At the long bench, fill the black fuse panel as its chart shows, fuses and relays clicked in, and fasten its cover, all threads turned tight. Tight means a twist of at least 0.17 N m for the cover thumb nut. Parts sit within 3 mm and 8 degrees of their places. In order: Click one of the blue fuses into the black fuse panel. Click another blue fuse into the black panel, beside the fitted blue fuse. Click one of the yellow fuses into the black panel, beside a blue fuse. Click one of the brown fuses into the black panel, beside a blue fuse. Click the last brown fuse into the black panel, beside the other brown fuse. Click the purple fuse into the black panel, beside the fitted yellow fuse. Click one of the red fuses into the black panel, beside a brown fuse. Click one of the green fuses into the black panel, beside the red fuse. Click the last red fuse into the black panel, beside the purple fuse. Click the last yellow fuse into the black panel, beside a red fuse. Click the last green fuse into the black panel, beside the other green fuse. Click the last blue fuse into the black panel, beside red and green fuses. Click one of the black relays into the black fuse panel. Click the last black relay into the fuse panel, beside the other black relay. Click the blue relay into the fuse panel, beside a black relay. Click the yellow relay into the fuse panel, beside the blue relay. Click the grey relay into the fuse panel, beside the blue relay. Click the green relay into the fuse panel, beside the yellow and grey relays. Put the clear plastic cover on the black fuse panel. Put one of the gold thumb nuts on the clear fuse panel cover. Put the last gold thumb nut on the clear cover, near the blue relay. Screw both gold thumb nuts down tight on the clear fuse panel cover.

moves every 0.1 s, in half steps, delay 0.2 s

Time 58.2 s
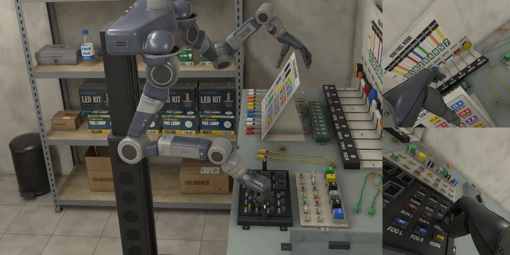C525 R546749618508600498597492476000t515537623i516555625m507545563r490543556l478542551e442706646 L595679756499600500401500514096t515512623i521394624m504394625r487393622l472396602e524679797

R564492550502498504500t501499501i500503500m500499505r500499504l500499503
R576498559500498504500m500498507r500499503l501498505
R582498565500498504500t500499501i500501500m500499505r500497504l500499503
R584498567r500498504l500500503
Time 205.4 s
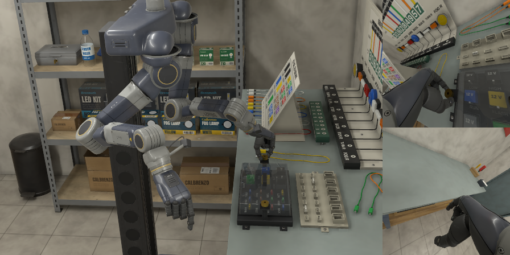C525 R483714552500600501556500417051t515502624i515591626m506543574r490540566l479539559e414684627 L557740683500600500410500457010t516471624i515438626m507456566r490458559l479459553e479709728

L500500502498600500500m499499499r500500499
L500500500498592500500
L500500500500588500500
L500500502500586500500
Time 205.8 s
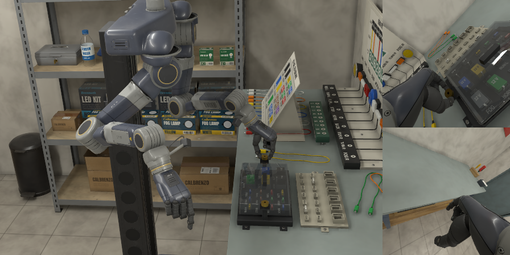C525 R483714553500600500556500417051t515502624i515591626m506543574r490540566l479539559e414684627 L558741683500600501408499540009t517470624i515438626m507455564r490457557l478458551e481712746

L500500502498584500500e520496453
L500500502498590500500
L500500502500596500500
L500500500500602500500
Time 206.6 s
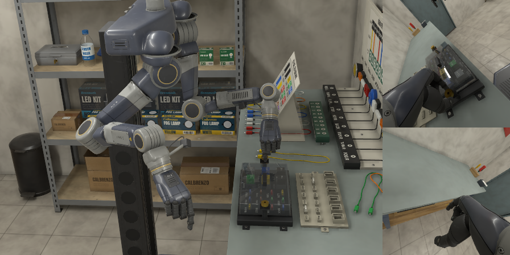C525 R482714553500600500556500417051t515502624i515591626m506543574r490540566l479539559e414683627 L558741681500600500524500597009t516471624i515438626m506455563r490457556l478458551e497707725

hold
hold
R508502510500494500500t500502500
R519504519500488500500t500510500i500491500 Lt497489497i502513496m500500499
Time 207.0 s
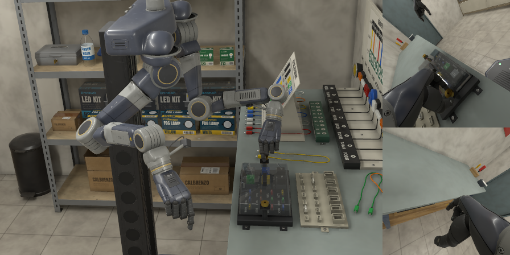C525 R482714553500600500556500417051t515502624i515591626m506543574r490540566l479539559e414683627 L558740681500600499538501592009t517470624i515438626m506455563r490457556l478458551e500706723

R531506529500482500500t500512500i500490500
R543508539500476500500t500512500i500490500
R558512548500474500500t500511500i500489500
R566516558500474500500t500509500i500489500
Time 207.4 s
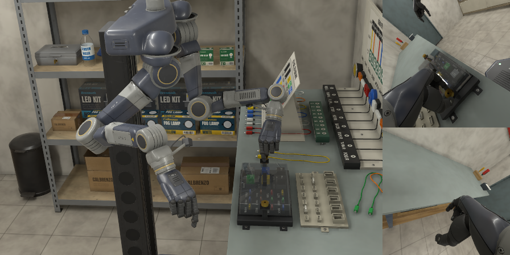C525 R486715556500600501563501422040t515509624i515584626m506543574r490540566l479539559e415684627 L558740681500600500538500592009t517471624i515438626m506455563r490457556l478458551e500706723

R572516562500472498500t500509500i500489500
R572516564500472498500t500503500
R572518564500474500500t500502500
R572518564500474500500i500497499
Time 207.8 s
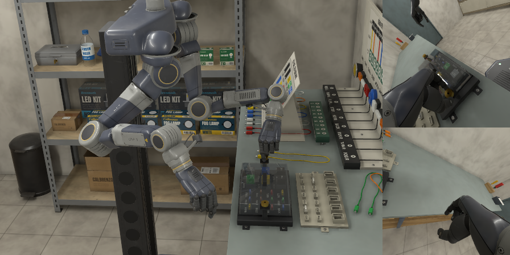C525 R498718566500600501575501434024t515520624i515573626m506543574r490540566l479539559e417686625 L558740681500600500538500592009t516470624i515438626m506455562r490457556l478458551e500706723

R572516564500472500500t500506499i500492498m500500499r500500499l500500499
R574516563500472500500t500503500i499500500m500500501r500500501l501500500
R574516563500474498500t500505499i500496499m500500499r499500500
R572518564500474498500t500499501i500504501m500500501r500500501l500500501
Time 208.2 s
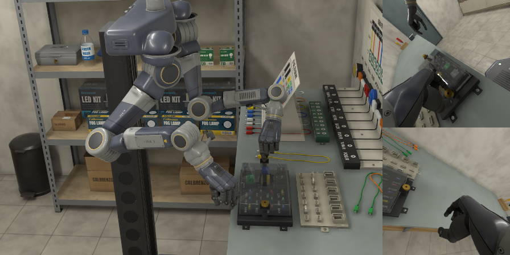C525 R516722581500600500589501453017t515524624i515567625m506543574r490540566l479539559e423690620 L558740681500600500538500592009t516470624i515438626m506455562r490457556l478458551e500706723

R572516564500474500500t500499500
R570516562500474500500
R566518558500472498500
R560518552500472498500e547510472
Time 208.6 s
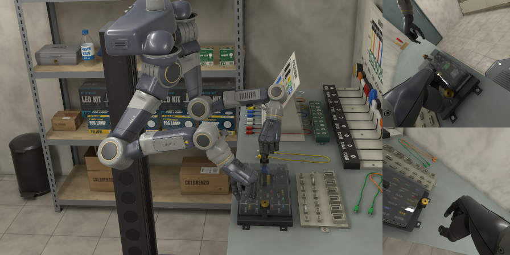C525 R533726594499600500596501472015t515526624i515567625m506543574r490540566l479539560e434695614 L558740681500600500538500592009t516470624i515438626m506455562r490457556l478458551e500706723

R545524540500474498500
R529528527500478498500 Lt496490497
R512524514500488498500
R502516506500496500500
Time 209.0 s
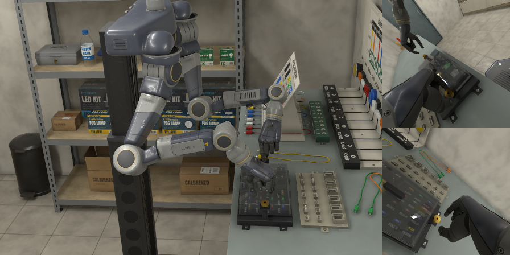C525 R546731605500600500600500492016t515525624i515568626m506543574r490540566l478539560e444697608 L558741681500600500538500592009t516470624i515438626m506455562r490457556l478458551e500706723

hold
hold
hold
hold
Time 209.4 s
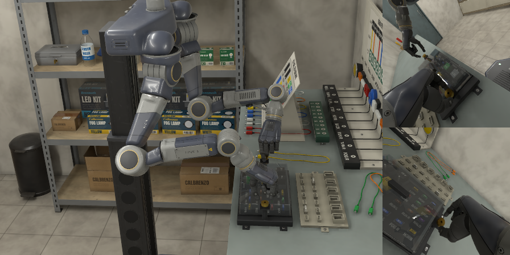C525 R547735606500600501600500498016t515525624i515568626m506543574r490540566l478539560e445697608 L558741681500600500538500592009t515470624i515438626m506455562r490457556l478458551e500706723

hold
R500498504
hold
Lt499490498i503514496
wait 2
R498504502
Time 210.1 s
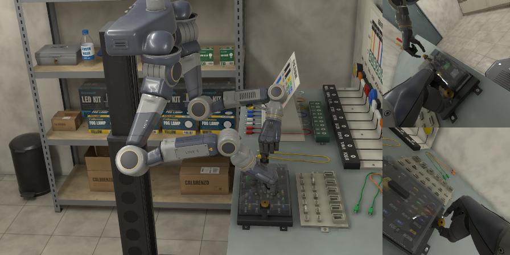C525 R548735607500600501600500498016t515525624i515568626m506543574r490540566l478539560e445698608 L558741681500600500538500592009t515470624i516438626m506455562r490457556l478458551e500706723

R498510502 L500500504
R500518500
R500524500
R498518500
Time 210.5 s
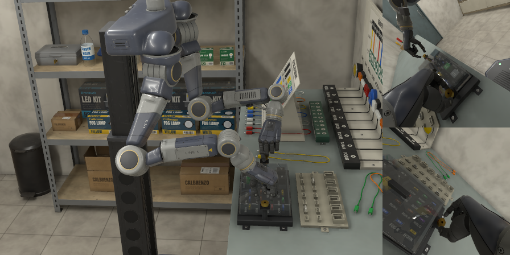C525 R548736607500600501600500498016t515525624i515568626m506543574r490540566l478539560e445698608 L558740681500600500538500592009t515471624i517438626m506455562r490457556l478458551e500706723

R498508502
R498502502 Lt500489497i501514495
hold
hold
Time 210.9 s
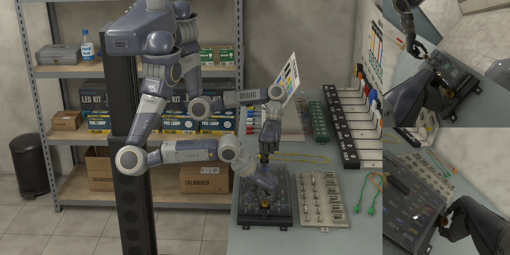C525 R548740606500600501600500498016t515525624i515568626m506543574r490540566l478539560e445698609 L558740681500600499538500592009t515470624i517438626m506455562r490457556l478458551e500706723

Lt500492498i501510497
Lt500497499i500504499
Lt500501500i500499500
Lt500502500i500498500
Lt500504500i500497500
Lt500505500i500497500
Lt500503500i500495499m500501505r500501502l501502502
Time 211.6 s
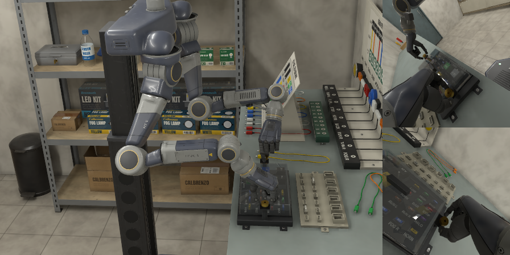C525 R548740606500600501600500498016t515525624i515568626m506543574r490540566l478539560e445698609 L558741682500600500538500592012t515472624i516435626m506455562r490457556l478458551e500706723

Lt500501500i499497499m500502507r500502506l501503503
Lm500501508r500501505l501502506
Li499500500m500501507r500501503l500500504
Li500501500m500500505r500500502l500500503
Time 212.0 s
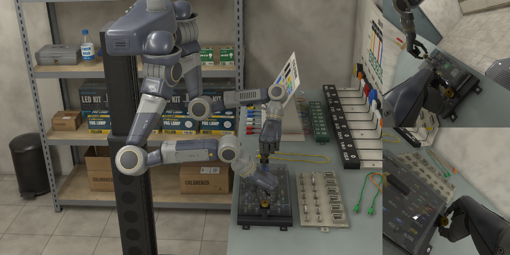C525 R548740606500600501600500498016t515525624i515568626m506543574r490540566l478539560e445698609 L558741682500600500538500593017t515475624i516431625m506456566r490459558l479460553e500706723

Lm500500502r500500502l500500502
Lm500500502r500500503
Ll500500502
Lr500500502
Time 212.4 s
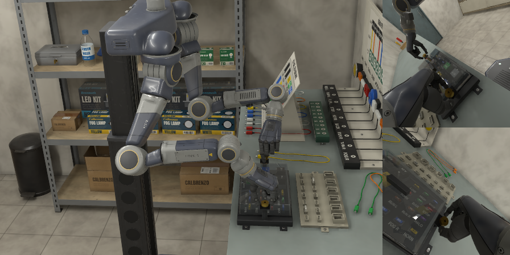C525 R548740606500600501600500498016t515525624i515568626m506543574r490540566l478539560e445698609 L558741682500600500538500593017t515475624i515431625m506457573r490459563l478461558e500706723

R498498504 L500498502
R498498514 L508498498
R497498526 L516500497500498500500r500501501
R483500529 L524500511500492500500
R471500523 L523500525500486500500
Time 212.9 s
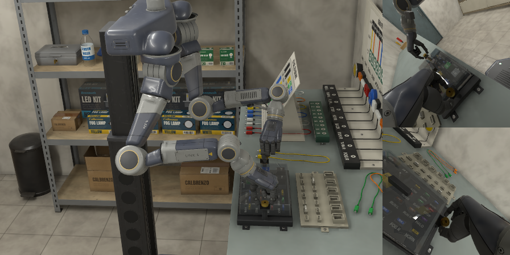C525 R548740608500600501600500498016t515525624i515568626m506543574r490540566l478539560e445698609 L559740681500600500538500593016t515475624i515431625m506457574r490459565l478461559e501706722

R478498501 L501498524500482500500
R489498480 L477498517500482500500
R495498468 L464500511500482500500
R497498460498500500500 L458500511500482500500
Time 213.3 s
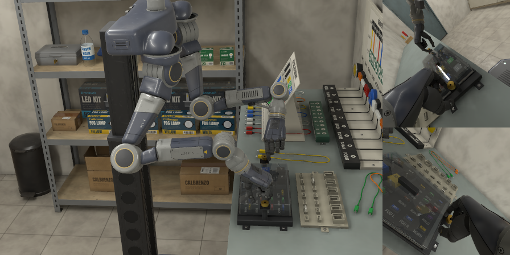C525 R544740610500600501600500498016t515525624i516568626m506543574r490540566l478539560e441697611 L562740685500600500527500596016t515475624i515431625m506457574r490460566l478461559e502706723

R494500454e499488482 L454502512502482500500i501507499
R497500462i499492498e503490480 L456502504502482500500i502511499
R525498481i500492498 L471500475500482500500i502512499
R552498500i500498499 L490498448498482500500i501505499
